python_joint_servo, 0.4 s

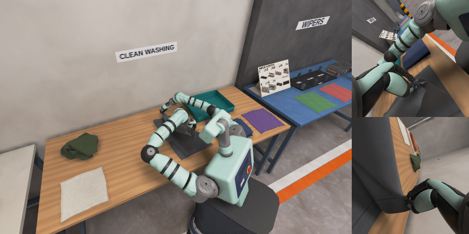R joints 86 56 -43 59 113 -64 -41, 767 -253 105, 45 -3 -89, 41 89 17, 0, tips 14 39 102, 18 50 105, 4 48 104. L joints 126 42 -68 104 142 -74 10, 384 -92 222, 1 4 -100, 22 98 4, 0, tips 14 -36 102, 18 -48 105, 1 -45 103. Torso joints 116. Base. Camera -30 634 1064, 45 -61 -65, -81 -59 -2
right.servo_j([1.499, 0.975, -0.758, 1.033, 1.967, -1.114, -0.717])
right.gripper.move(0.000)
right.move_thumb(0.014, 0.039, 0.102)
right.move_index(0.018, 0.050, 0.105)
right.move_middle(0.004, 0.048, 0.104)
left.servo_j([2.202, 0.736, -1.183, 1.812, 2.479, -1.294, 0.170])
left.gripper.move(0.000)
left.move_thumb(0.014, -0.036, 0.102)
left.move_index(0.018, -0.048, 0.105)
left.move_middle(0.001, -0.045, 0.103)
torso.move(0.116)
base.move(0.000, 0.000, 0.000)

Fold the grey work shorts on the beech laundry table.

right.servo_j([1.439, 0.965, -0.705, 1.001, 2.006, -1.080, -0.826])
right.move_thumb(0.019, 0.069, 0.081)
right.move_index(0.016, 0.025, 0.091)
right.move_middle(0.004, 0.038, 0.098)
left.servo_j([2.211, 0.550, -1.230, 1.723, 2.412, -1.287, 0.157])
left.move_thumb(0.019, -0.069, 0.080)
left.move_index(0.016, -0.021, 0.090)
left.move_middle(0.004, -0.035, 0.098)
